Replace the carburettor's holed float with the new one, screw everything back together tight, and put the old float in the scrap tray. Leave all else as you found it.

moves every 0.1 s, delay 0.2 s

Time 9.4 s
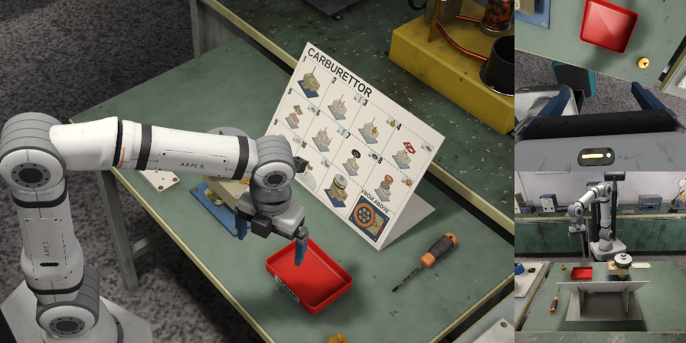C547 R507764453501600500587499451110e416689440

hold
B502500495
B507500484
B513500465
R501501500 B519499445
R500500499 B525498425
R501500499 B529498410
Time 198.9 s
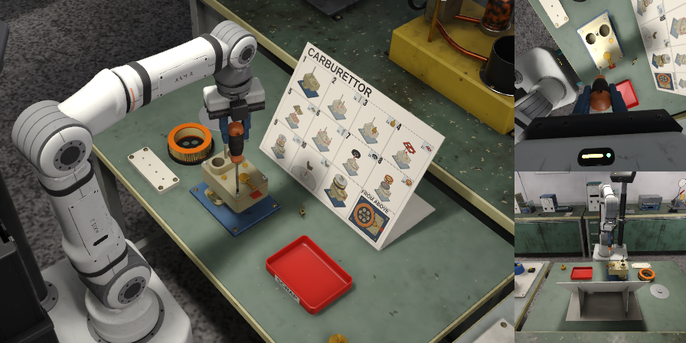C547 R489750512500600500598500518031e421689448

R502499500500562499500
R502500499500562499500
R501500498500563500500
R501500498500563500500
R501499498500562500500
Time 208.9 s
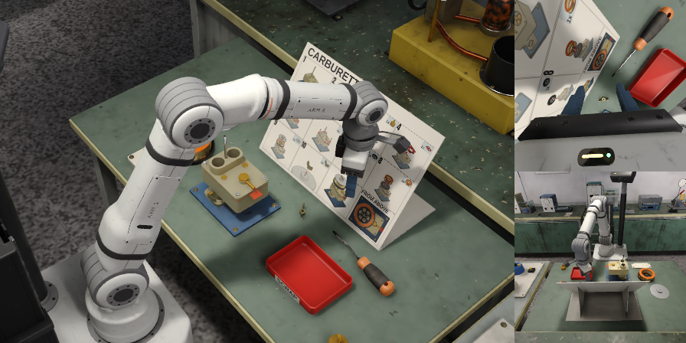C547 R550785515500600500474500403056e472700475

R453492533501479500500
R451493528501479501500
R448494524500479501500
R446496519500479501500
R444498516500479500500
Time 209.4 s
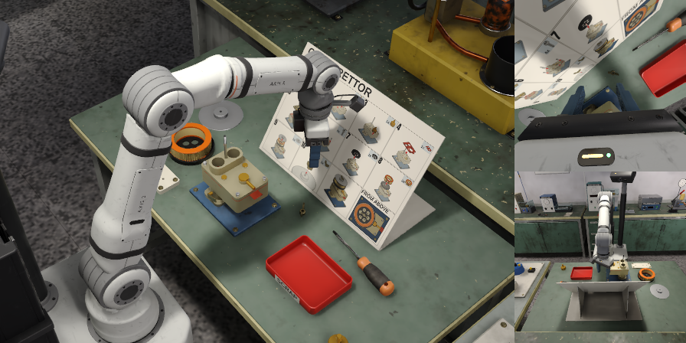C547 R527780531500600500511500401056e459695477

R443499510501479500500
R442501506500479501500
R443505501500479501500
R446510498500481501500
R455513496500485501500
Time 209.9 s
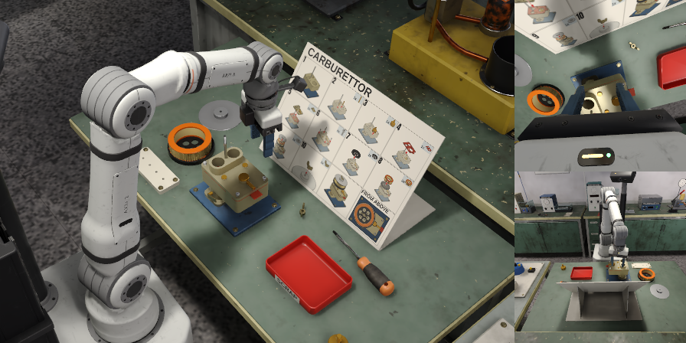C547 R499780537501600500546499411056e443691471

R466513495500490501500
R482509497500495501500
R493503498
hold
hold
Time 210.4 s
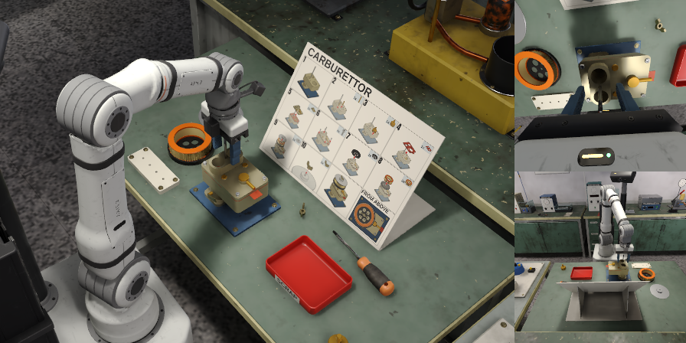C547 R482785535500600500563500422056e435689464

R500505500
R500510500
R499512500
R499510500
R500506500
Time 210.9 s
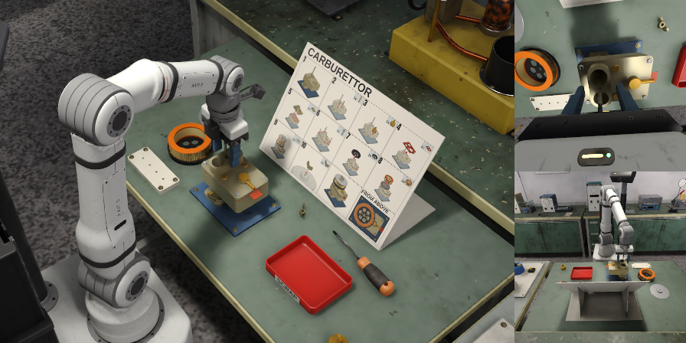C547 R482788535500600500562500422056e436689465

hold
R500500500
R499500500500499500460
R500500500500499500460
R500500500500500500460
R500499500500501500460
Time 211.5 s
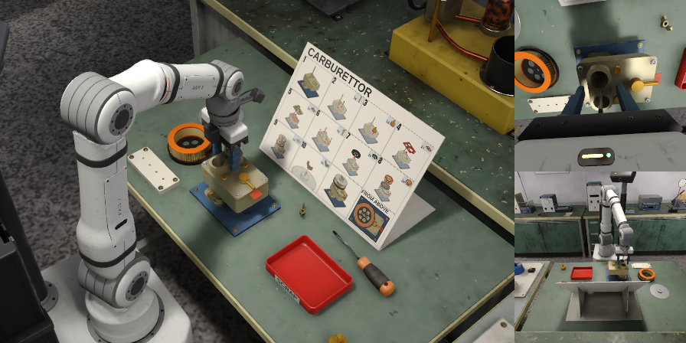C547 R481790535500600500563500422056e436689466

R500500500500500500460
R500499500500500500490
R500499500500500500490
R500499500500500500490
hold
hold
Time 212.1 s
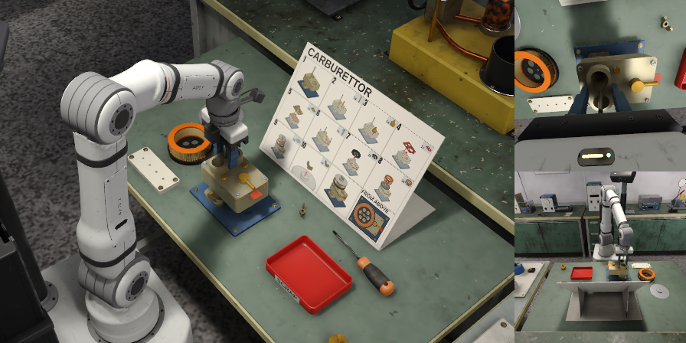C547 R481790535500600500563500422040e436689466

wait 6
R500495500
R500492500
R500489500
R500489500
R500494500
hold
R499497501
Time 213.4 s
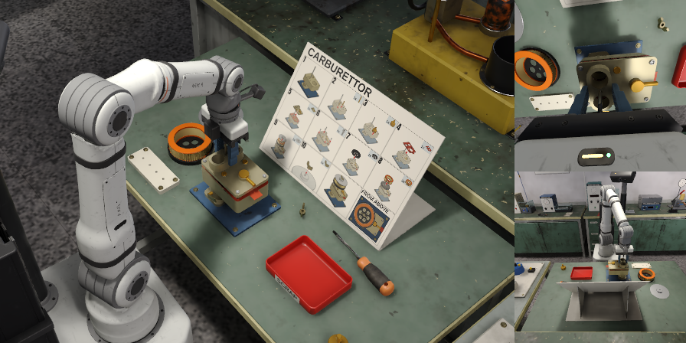C547 R482787535500600500563500422040e436689465

R499497501
hold
hold
hold
hold
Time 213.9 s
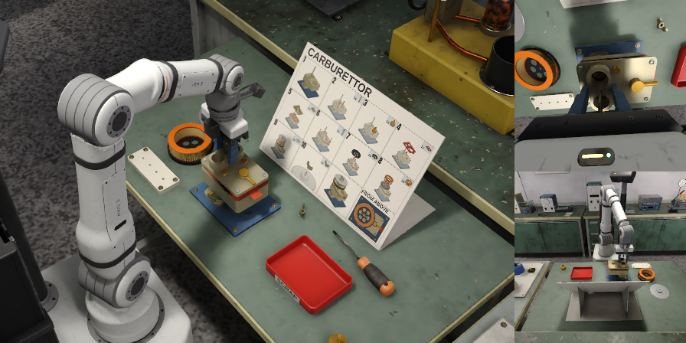C547 R481787535500600500563500422040e435689465

R500486500
R500473500
R500465500
R500465501
R501465500
R500465500
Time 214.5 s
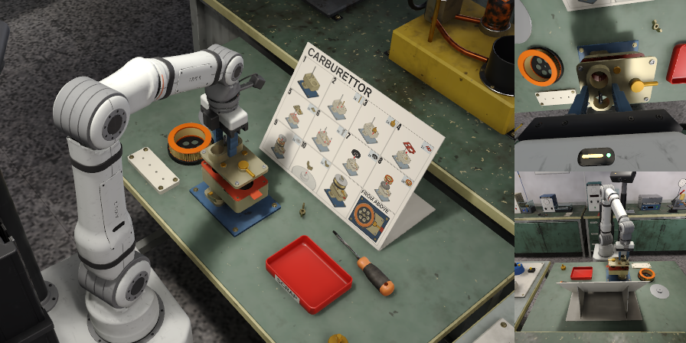C547 R481779535500600500563500422040e434689462

R500465500
R499465502
R493463512
R485464523
R476478537
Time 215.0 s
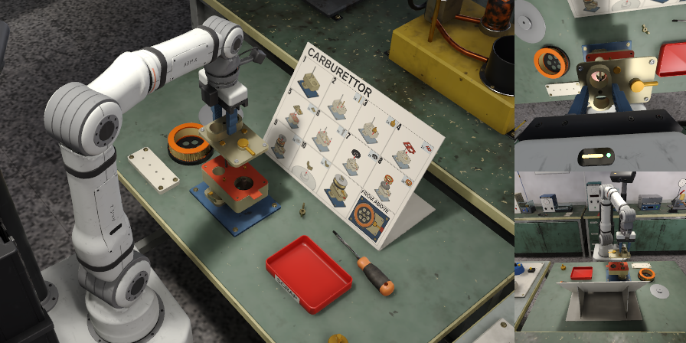C547 R481762535500600500563500422040e431689458

R470495545
R467511549
R468518548
R469524546
R470527545
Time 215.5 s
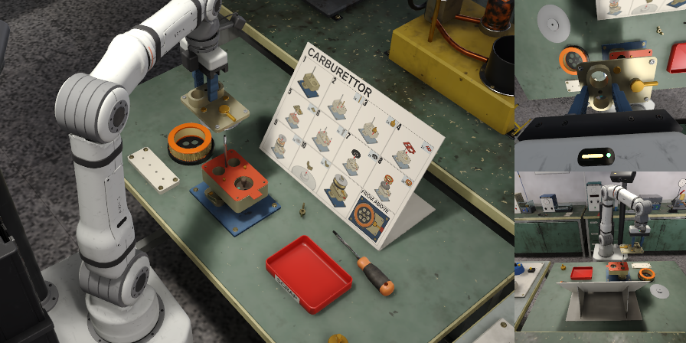C547 R469754553500600499563500422040e434689467

R470529544
R470530543
R471532542
R472534542
R473535541
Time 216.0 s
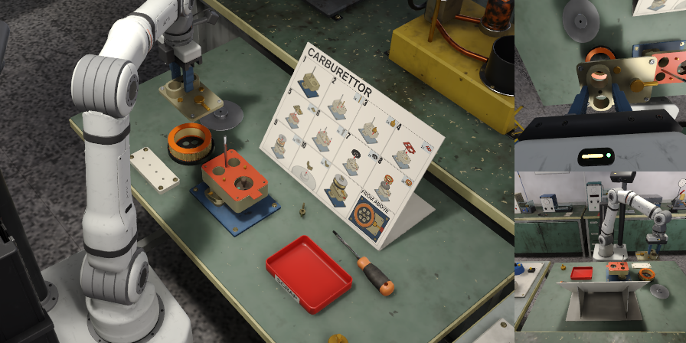C547 R454768575500600500563500422040e436693485

R473536541
R473537539500500499500
R474538539
R475540537
R476541535
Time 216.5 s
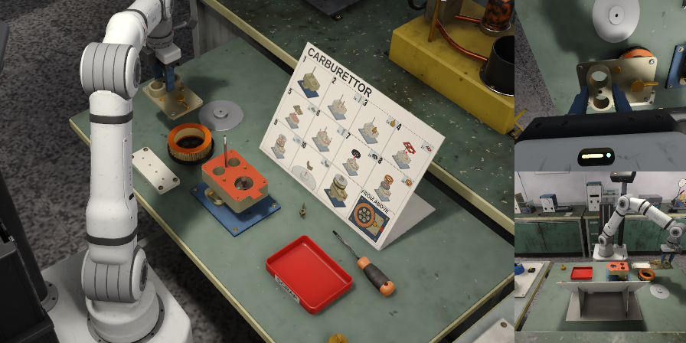C547 R439785595500600500563500422040e433703506

R480542529
R485540523
R492532513
R497523506
R500513500
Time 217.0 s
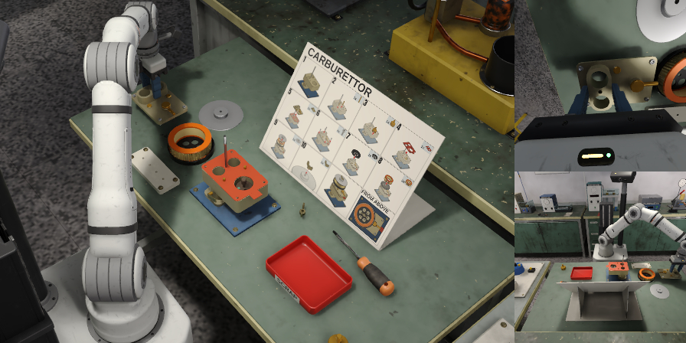C547 R428806611500600499563500422040e429716524

R501508499500500500512
R500503499
hold
hold
hold
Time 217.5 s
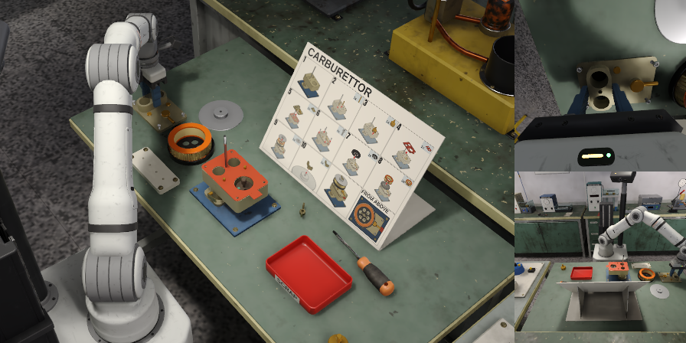C547 R427814613500600500563500422046e429719527

hold
hold
hold
R500501500
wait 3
R500492500
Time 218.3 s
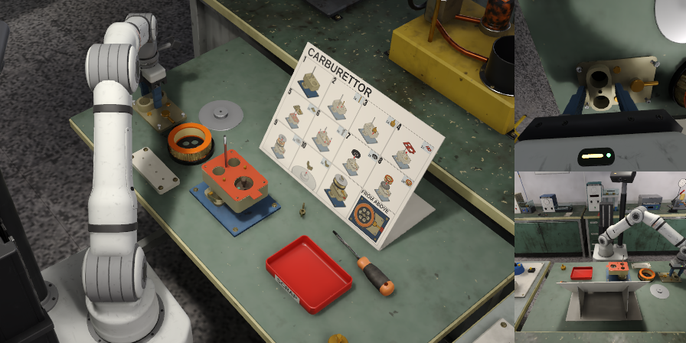C547 R427814613500600500563500422052e429719527

R503484499500501500476
R517474497500504500500
R532470494500508500500
R545471491500510500500
R549475487500510500500
R551480483500510500500
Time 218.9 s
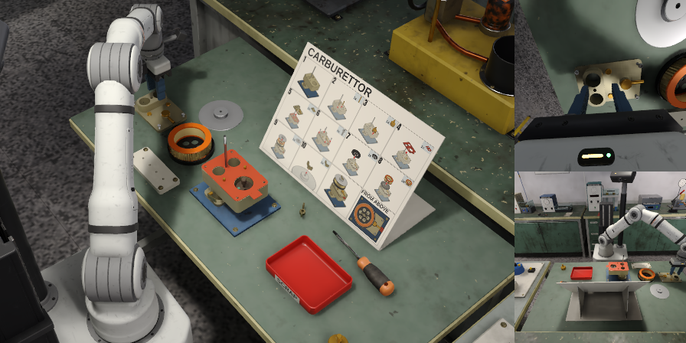C547 R433805612500600500559500419036e431716524

R551482479500510500500
R550484475500510500500
R548485472500510499500
R545486468500510499500
R543487464499510500500
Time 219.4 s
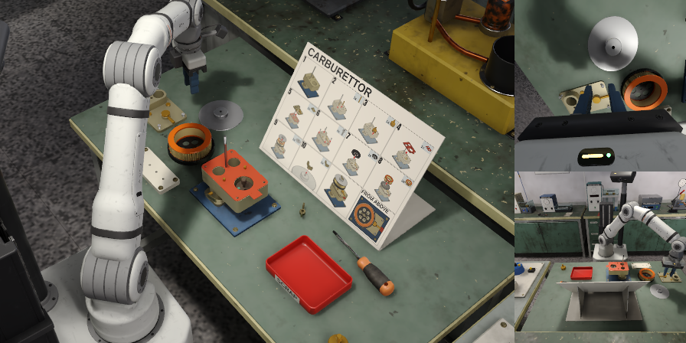C547 R458795603499600500543501410028e442710516

R540488460499510500500
R537489457500510500500
R532489454500510499500
R529490451500510499500
R524492449499509500500
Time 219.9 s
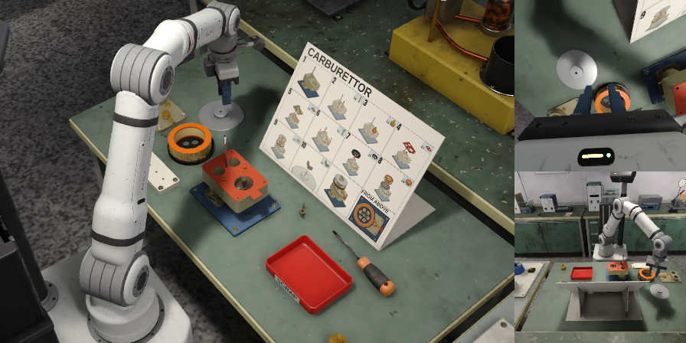C547 R480789585499600500527500404028e448702502

R519493446499510500500
R514495445499510500500
R510496443500510500500
R506498443500510500500
R503500442499510499500
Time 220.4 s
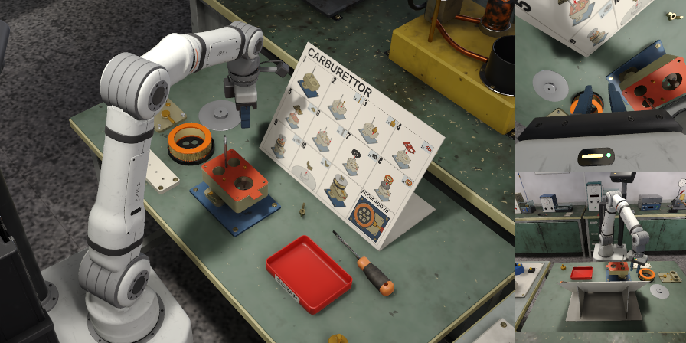C547 R492785560500600500510500401028e447695485

R498504443499509499500
R494508446499509500500
R492510455499507500500
R493511467499505500500
R496508482
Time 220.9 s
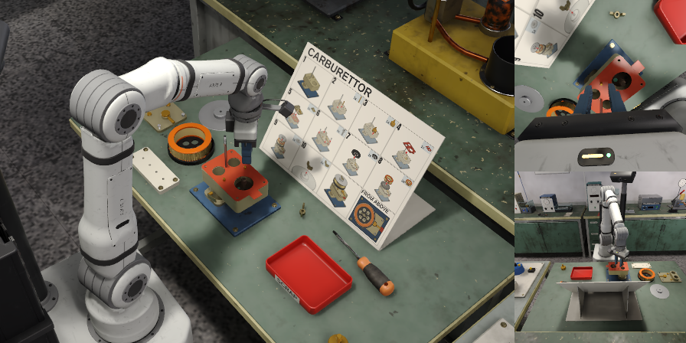C547 R493786531500600501494501400028e439690466

hold
R500500499
hold
hold
R500505500
R500511501
